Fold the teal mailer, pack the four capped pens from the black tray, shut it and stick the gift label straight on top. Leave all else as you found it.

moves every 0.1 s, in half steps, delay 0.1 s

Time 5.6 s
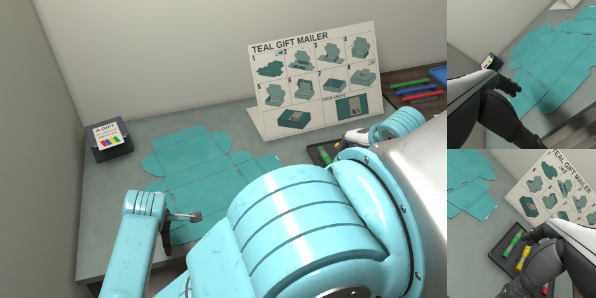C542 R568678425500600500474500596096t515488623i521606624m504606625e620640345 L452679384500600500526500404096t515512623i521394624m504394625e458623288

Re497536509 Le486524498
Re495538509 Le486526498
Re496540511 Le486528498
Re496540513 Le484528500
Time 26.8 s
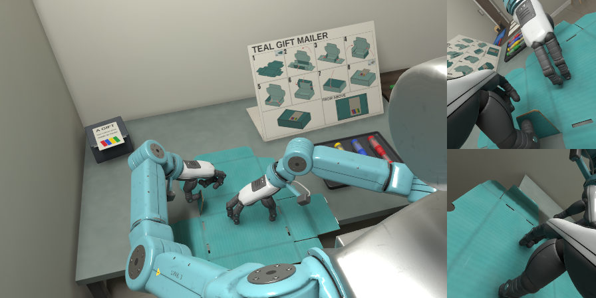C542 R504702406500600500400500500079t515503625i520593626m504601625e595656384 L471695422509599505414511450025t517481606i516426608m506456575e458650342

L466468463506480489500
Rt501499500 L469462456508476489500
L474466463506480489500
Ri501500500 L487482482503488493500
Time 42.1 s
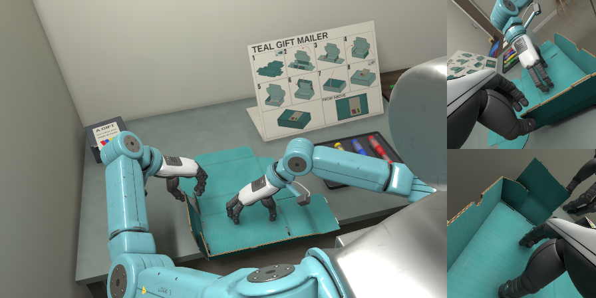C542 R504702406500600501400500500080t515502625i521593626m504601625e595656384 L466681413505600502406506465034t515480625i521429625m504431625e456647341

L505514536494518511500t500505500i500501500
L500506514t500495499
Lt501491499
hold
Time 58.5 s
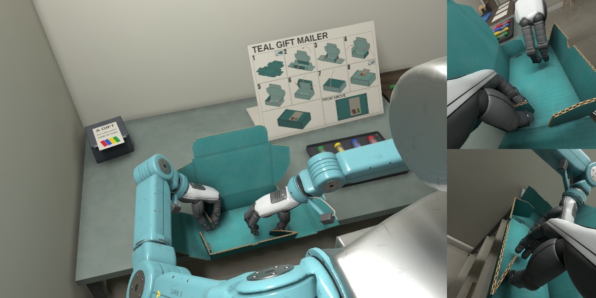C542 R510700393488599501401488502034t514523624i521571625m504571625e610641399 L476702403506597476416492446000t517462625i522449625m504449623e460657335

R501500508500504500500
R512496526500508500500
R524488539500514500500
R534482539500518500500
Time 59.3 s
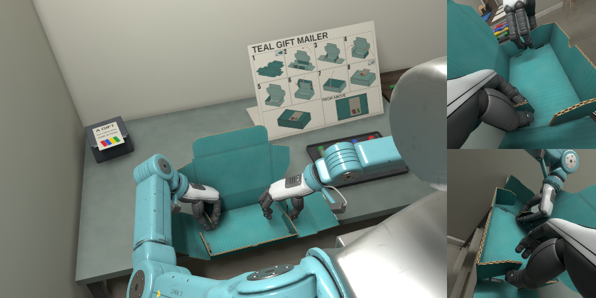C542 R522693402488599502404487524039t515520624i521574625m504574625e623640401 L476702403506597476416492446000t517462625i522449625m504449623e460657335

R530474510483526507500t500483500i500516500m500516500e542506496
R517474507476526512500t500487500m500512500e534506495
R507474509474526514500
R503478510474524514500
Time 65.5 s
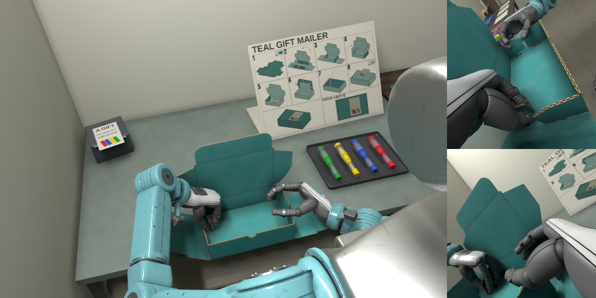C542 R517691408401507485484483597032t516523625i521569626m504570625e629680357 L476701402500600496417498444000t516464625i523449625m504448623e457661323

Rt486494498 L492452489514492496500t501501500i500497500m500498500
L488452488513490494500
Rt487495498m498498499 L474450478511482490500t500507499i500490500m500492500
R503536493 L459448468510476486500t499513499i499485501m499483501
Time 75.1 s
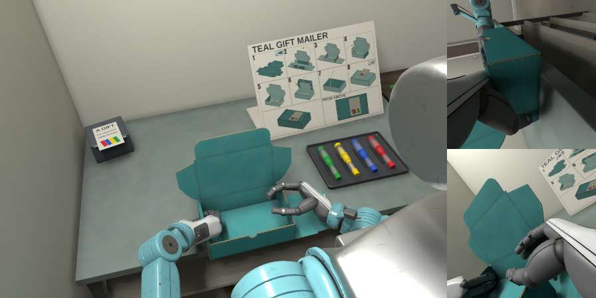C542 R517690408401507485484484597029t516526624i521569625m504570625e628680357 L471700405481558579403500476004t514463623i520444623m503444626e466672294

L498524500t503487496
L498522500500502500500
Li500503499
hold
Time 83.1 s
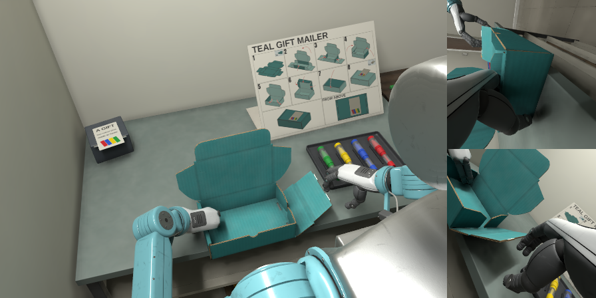C542 R557690411480596522435470570048t515516624i521579625m504578625e655651385 L471702405486578561402500478004t512464623i520444622m504445625e460668304

R441486497505484503500
R449480500507474507500
R458476502507468509500
R458474504509466509500i500500501
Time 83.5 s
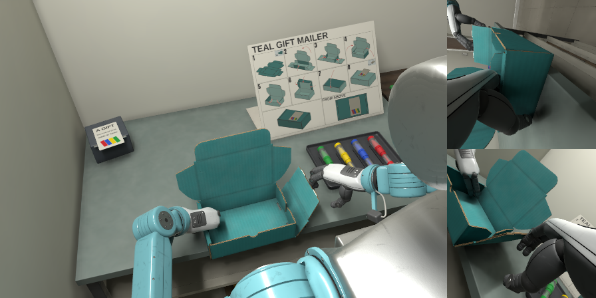C542 R546686410473594522427465559048t515516624i521578625m504578625e650651389 L471702405486578561402500478004t512464623i520444622m504445625e460668304

R460480506512466510500
R460486506514464510500
R461492508514464510500
R457496511516466510500
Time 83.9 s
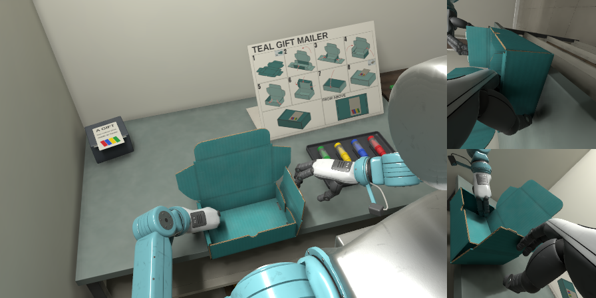C542 R537682410461590522418456536048t515516624i521578626m504578625e648646392 L471702405486578561402500478004t512464623i520444622m504445625e460668304

R455500509517466505500
R455502509517466504500
R457508513521468503500
R460516514524470500500
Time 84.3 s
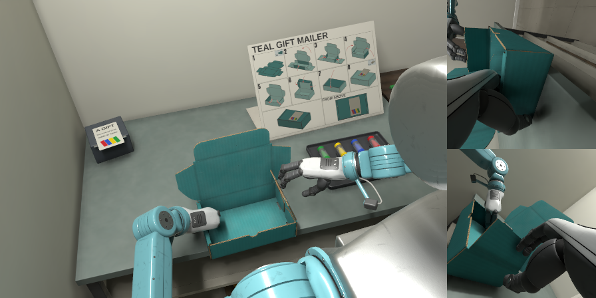C542 R528682412452585522414449509046t515516624i521575626m504578625e642640398 L471702405486578561402500478004t512464623i520444622m504445625e460668304

R461522512525472494500i500505499
R464526514524476488500
R468530515526480482500i500505500
R474530514525484478500
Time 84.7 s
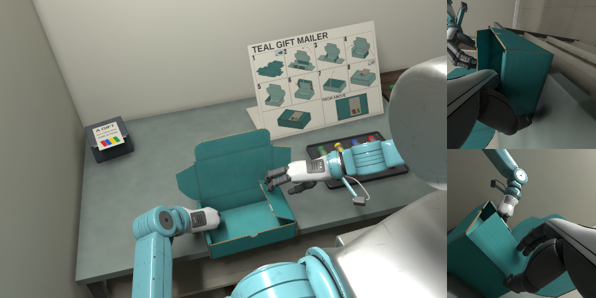C542 R520686415451583528413454482048t515515624i521578625m504578625e631633403 L471702405486578561402500478004t512464623i520444622m504445625e460668304

R479530511527490476500
R485528510526494474500
R493526509526500472500i501499500e453466509
R497522507526506474500m500498500e456472505
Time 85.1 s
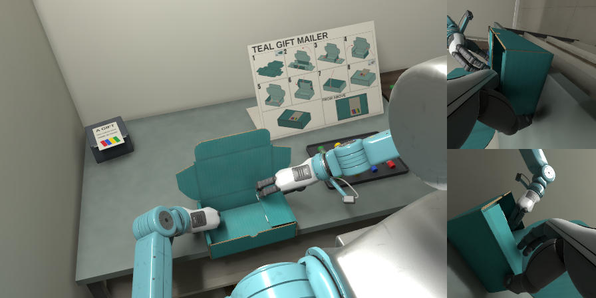C542 R517691417463583541408475469051t515514624i521581625m504578625e620625406 L471702405486578561402500478004t512464623i520444622m504445625e460668304

R496518501521506479500i500495500m500495500e464484502
R494514499516506483500
R496516499513506490500i500495500m500496500
R500516500511506492500i500501500m500496500
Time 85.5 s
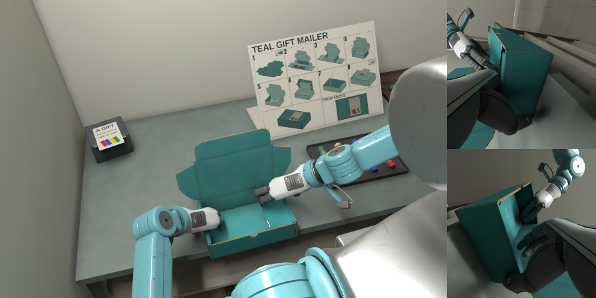C542 R517695418477580555405493471046t515515624i521578625m504573625e614624405 L471702405486578561402500478004t512464623i520444622m504445625e460668304

R504518501509506495500m500496500
R504516501511506494500m500496500
R504516499512504496500m500496500
R504514499514504498500t500507500i500496500m500499500
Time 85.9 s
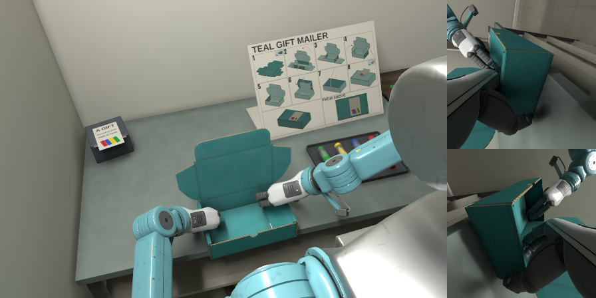C542 R518697418482576562403499474045t515515624i521580625m504570625e613627405 L471702405486578561402500478004t512464623i520444622m504445625e460668304

R506514501514502502500i500495500
R507512503513500504500
R507510503512500502500t500505499i500495499m500497499
R507506503514500502500t500505499i500495499m500496499
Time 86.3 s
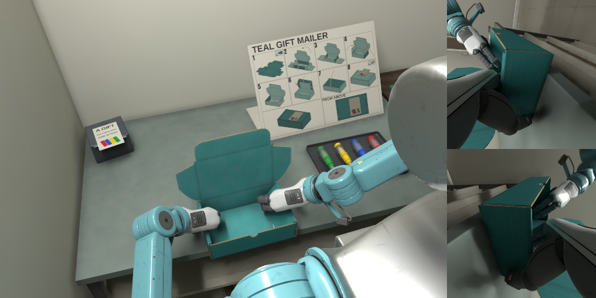C542 R520699418482569570403499475037t515522624i521577625m504569625e615633403 L471702405486578561402500478004t512464623i520444622m504445625e460668304

R507504503515500504500
R507502503513500504500i500495500m500496500
R504502501510502502500t500503500i500495500
R502502502510502502500t500504499i500494499m500495499
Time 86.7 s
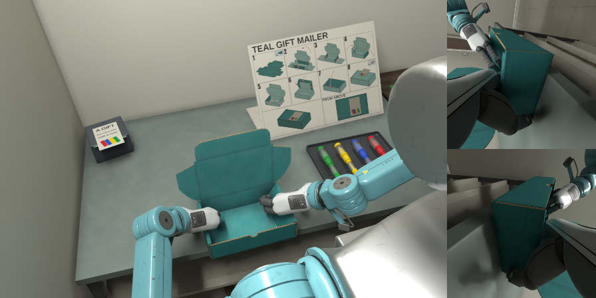C542 R521699418480562576403500475030t515526623i521574625m504567625e617637402 L471702405486578561402500478004t512464623i520444622m504445625e460668304

Rt500505499i500493499m500494499
Rt500506499i500493499
R501502504502500500500t500505499i500493499m500495498
Rt501506499i500493499m500494498
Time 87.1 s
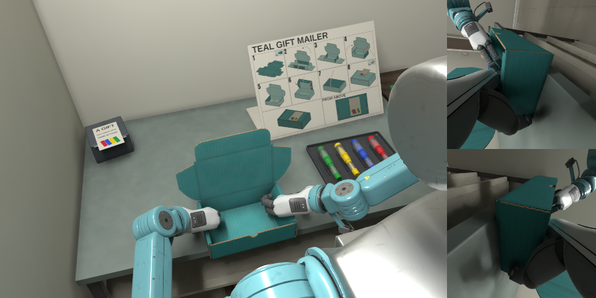C542 R521699418480558579403500475021t516531623i521570625m504564625e617638401 L471702405486578561402500478004t512464623i520444622m504445625e460668304

R498500502t501507498i500493499m500494498
Rt501508498i499493499m500494499
Rt501510498i499493499m501494499
Rt501511497i499492498m501493498
R500500502t501513496i500491497m500492497
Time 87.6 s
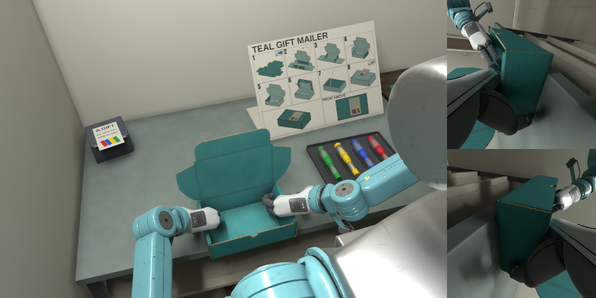C542 R521699418480558579403500475017t516532623i521566625m504561625e617638401 L471702405486578561402500478004t512464623i520444622m504445625e460668304

Rt501515495i500490497
Rt501516495m500492497
Rt501517495i500490498
R498500502t501518494i500489497m501491497
Rt501519493i500488496m501490496
hold
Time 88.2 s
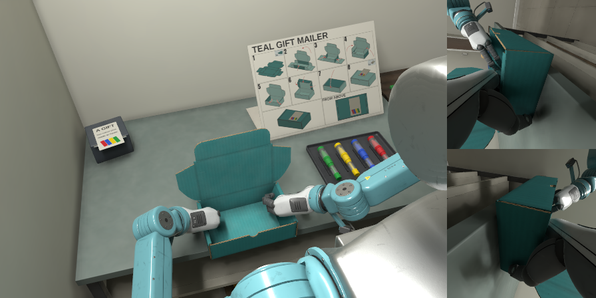C542 R521698418480558579403500475015t516533623i522565624m504560626e617638401 L471702405486578561402500478004t512464623i520444622m504445625e460668304

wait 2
R498500502t501523491i499486496m500489496
hold
R498498502
Rm501489495
R498498502
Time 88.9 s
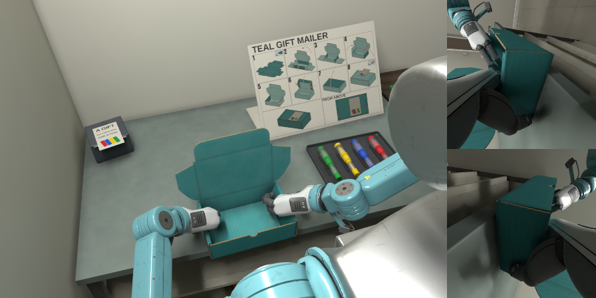C542 R521698418480558579403500475015t516533623i521564625m504560626e617638401 L471702405486578561402500478004t512464623i520444622m504445625e460668304

hold
R500498502
hold
R498498502
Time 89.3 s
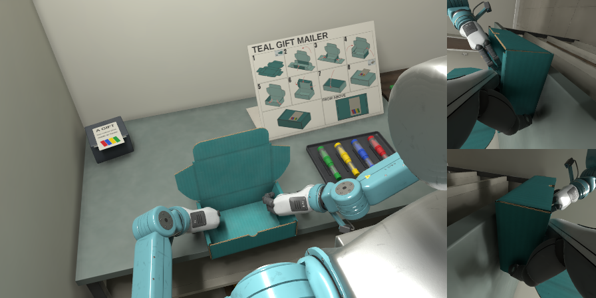C542 R521698418480558579403500475014t516533623i521564625m504560626e618637402 L471702405486578561402500478004t512464623i520444622m504445625e460668304

Rt502527488i499484494m501487494
Rt502530486i499481493
Rt502529487i499482494
R500506502t501523491i499487496m500489495
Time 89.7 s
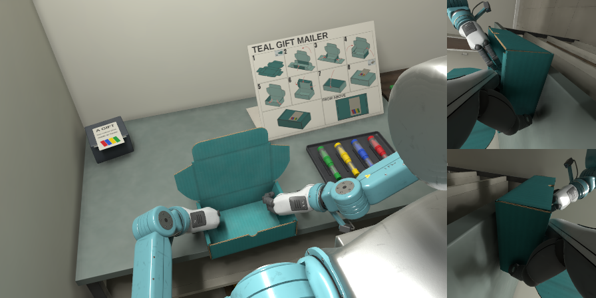C542 R521697418480558579403500475014t516533623i521564625m505560626e617637402 L471702405486578561402500478004t512464623i520444622m504445625e460668304

R500510502
R498508502i500488496m500489495
hold
hold
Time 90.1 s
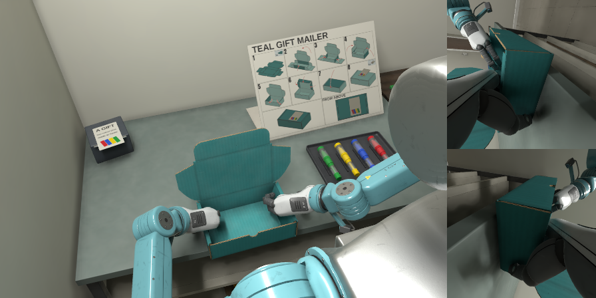C542 R521698418480558579403500475013t516533623i521563625m504559626e618638401 L471702405486578561402500478004t512464623i520444622m504445625e460668304

Rt500520492i499489496m500490496
R498508500t500516494i499492497m500491496
R498514500t499514495i500494498m500492497
R498516502t499512496i500495498m500493497
R498520502t500513496i500495499
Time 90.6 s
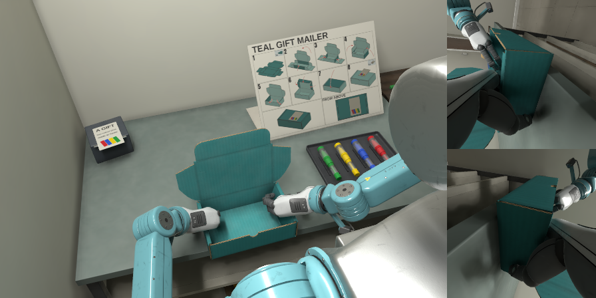C542 R521699418480557579403500475014t515532623i521563624m504559625e618639401 L471702405486578561402500478004t512464623i520444622m504445625e460668304

R498526502t501514496i500494499
R500528502t502515496
R501526504t504515496i500492498
R501526504
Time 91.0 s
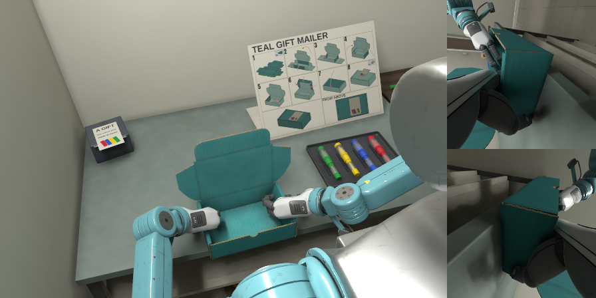C542 R521700418479557580403499475015t512531623i520563625m503559625e617641400 L471702405486578561402500478004t512464623i520444622m504445625e460668304

R501526504t505514496i500493498
hold
R503524504
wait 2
R503526504
R503530504
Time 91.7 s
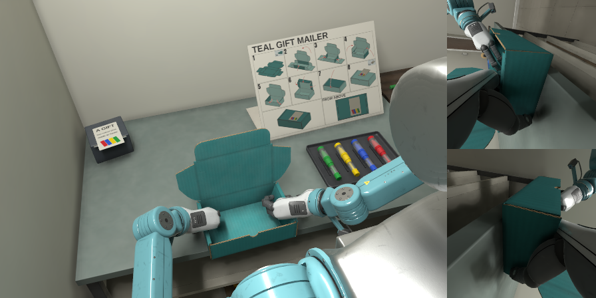C542 R520701418479557580403499475016t512530624i520563624m503559625e617641400 L471702405486578561402500478004t512464623i520444622m504445625e460668304

R503534504
R505536503
R505536503
hold
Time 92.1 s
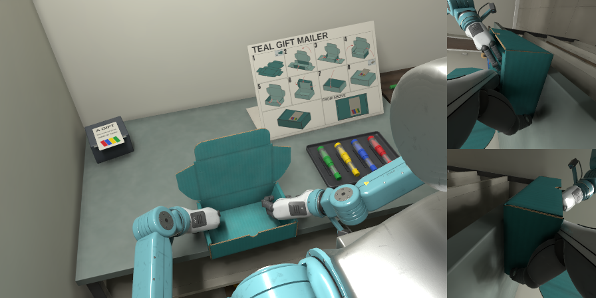C542 R520701418479557579403499475016t511529624i520563624m503559625e617641400 L471702405486578561402500478004t512464623i520444623m504445625e460668304

R505536505
R505538505
hold
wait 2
R505536505502500498500
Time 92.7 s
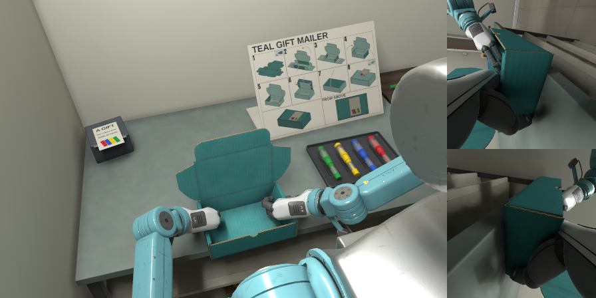C542 R520702418479559578403499475017t510529624i520563624m503559625e617641400 L471702405486578561403500478004t512464623i520444623m504445625e460668304

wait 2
R496502503t507523493i500489496m501492497
R498500502t507526491i500487495m501491496
R496500501t506527491i500486495m501489496
R498496498i500488496
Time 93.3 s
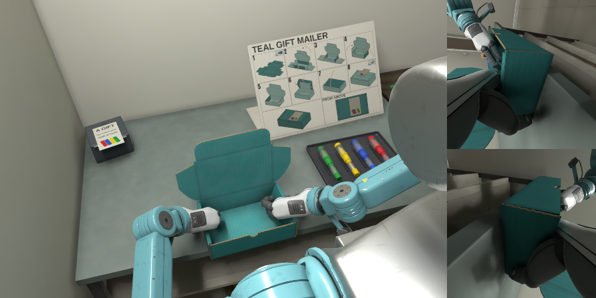C542 R520701418480559578403500475014t512530624i520561624m504558625e617640400 L471702405486578561402500478004t512464623i520444622m504445625e460669304

R496490499
R494488499
hold
Rt503525490i500493497
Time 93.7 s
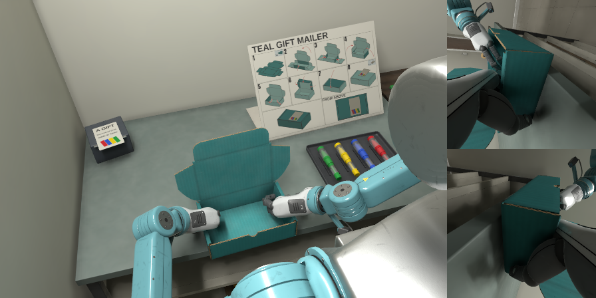C542 R520700418481559579403501476010t513532624i521557623m504556625e617639401 L471702405486578561402500478004t512464623i520444622m504445625e460668304

hold
hold
hold
hold
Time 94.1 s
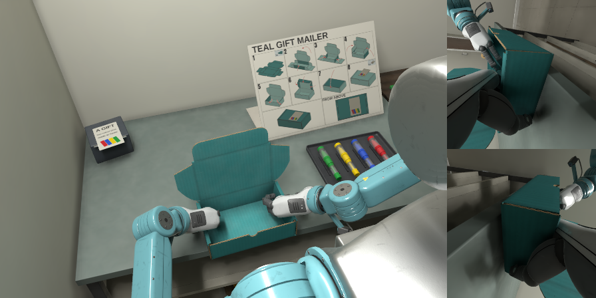C542 R520700418481559579403501476009t513532624i521557623m504556625e617639401 L471702405486578561402500478004t512464623i520444622m504445625e460668304

R495500497t502521492i499496499m501493497
R495506497t501519493i499497499m501494497
R494512499t501517494i500498499
R494514499t501516494i500498499m500495497
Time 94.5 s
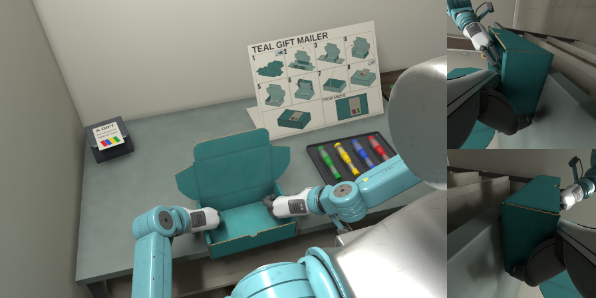C542 R521701418481558579403501476010t513532624i521558623m505556625e617640400 L471702405486578561402500478004t512464623i520444622m504445625e460668304

R493514497t500515495i500499500m500495498
R495520497m500496498
R495524497t501515495
R496528499t505515496i500498499
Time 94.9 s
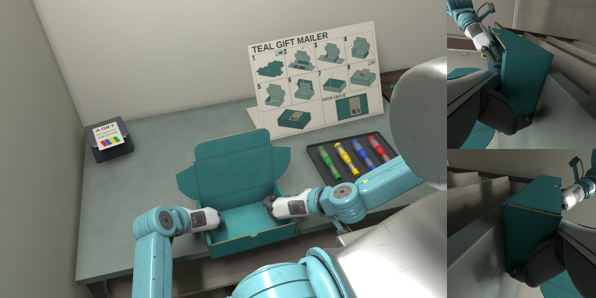C542 R520702418481559578403500476011t511531624i521558623m504555624e617641400 L471702405486578561403500478004t512464623i520444622m504445625e460668304

R496532499m500497499 L500522498496502499500
R496532499
R498532498
R498532500t506516496
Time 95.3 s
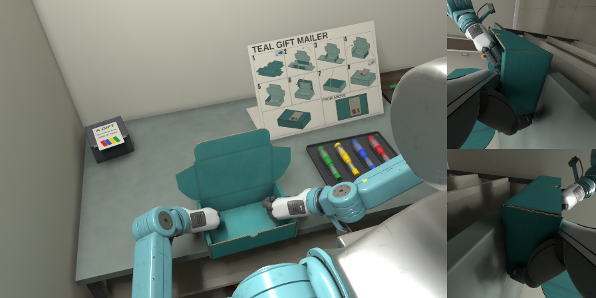C542 R520702418481561577403499476011t510530624i521557623m504555624e617641400 L471702405486578561402500478004t512464623i520444622m504445625e460668304

R498532500
hold
R498532500
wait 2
R501512504500498500500t507525491i500494497m500494497
R503496506491498497500t509536484i499487494m501491495
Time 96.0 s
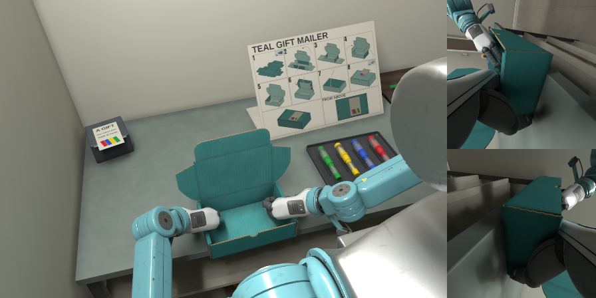C542 R520702418481563575403500475010t510531624i521557623m504555624e617640401 L471702405487578561402500478004t512464623i520444622m504445625e460668304

R501490508486500498500t509536484i499486494m501490495
R499490504484498500500i500486494m501488494
R498494502486498504500t507531485m500487494
R500500502491500505500
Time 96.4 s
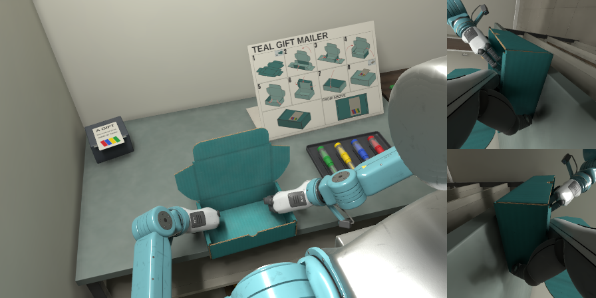C542 R521701419481571568403498475003t512536623i522554622m504554624e618635403 L471702405487578561402500478004t512464623i520444622m504445625e460668304

R502500502495500507500t506528487i498489495m501488494 L500522498
R503500504497500507500t506529487i497488495m503487494
R503502504499500506500t506531485i498487493m502486493
R503502504499500506500t506530486i499485493
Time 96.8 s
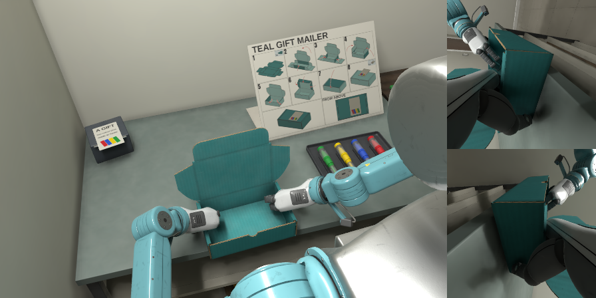C542 R521701418477572566403493475003t511537622i521554623m503555625e621637402 L471702405487578561402501478004t512464623i520444622m504445625e460668304

Rm502485492
R501502504
hold
hold
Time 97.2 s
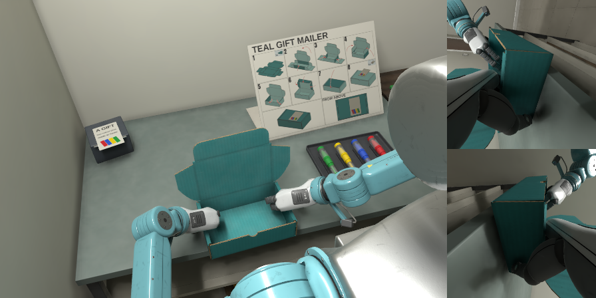C542 R521701419476571566404491475003t513537623i522554623m509555625e622638402 L471702405487578561402501478004t512464623i520444622m504445625e460668304

hold
R500504500506500497500t504525489i498488494m496487493
R500508498516502496500t503521491i498491495m496488494
R500510498525502494500t503519493i498492496
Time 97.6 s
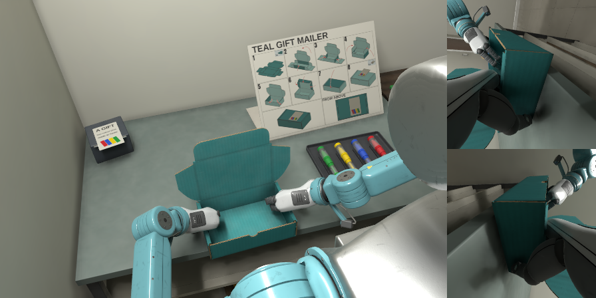C542 R522701418477568570403493475004t512537623i522555623m505555625e621640401 L471702405487578561402500478004t512464623i520444622m504445625e460668304

R498508498530502495500t503517494i498493497m500488494
R498510498524500496500t503513496i499495499m500490495
R498516500514500498500t501514495i499495498
R500522500t500518494i500493498m500488495
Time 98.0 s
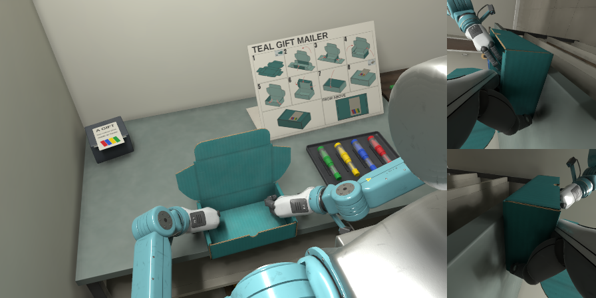C542 R521701419480559578403499475005t514535624i521555623m504554625e619642399 L471702405487578561402500478004t512464623i520444622m504445625e460668304

R502528500t500517494
R502528500t504519493i500495498m500492497
R502528500
R502530502
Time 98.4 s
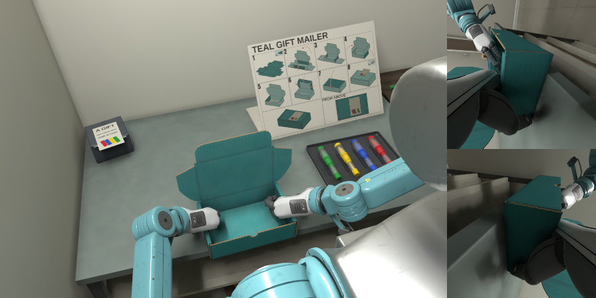C542 R521702418480560577403499476004t513535623i521554623m504554625e619643399 L471702405487578561402500478004t512464623i520444622m504445625e460668304

hold
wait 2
Rt504518494e507538479
Re517560467
R502528500e523576454
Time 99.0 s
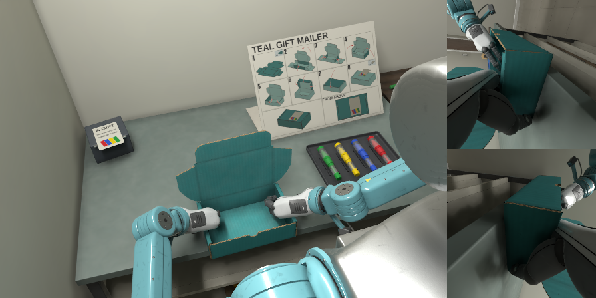C542 R521702418480560577403499476004t512535624i521554623m504554625e620646398 L471702405487578561402500478004t512464623i520444622m504445625e460668304

Re522580448
Re519578442
Re517576439
Re512572435
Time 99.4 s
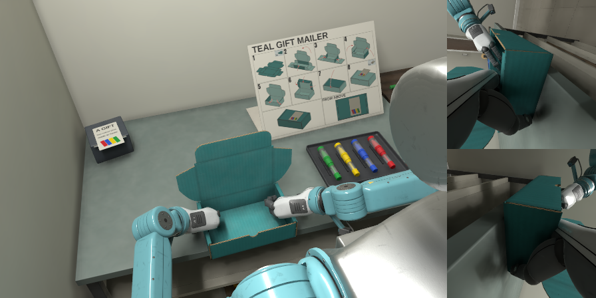C542 R521702418480560577403499476005t512535624i521554623m504554625e624657390 L471702405487578561402500478004t512464623i520444622m504445625e460668304

Re508570432
Re505558441
R502530502
hold
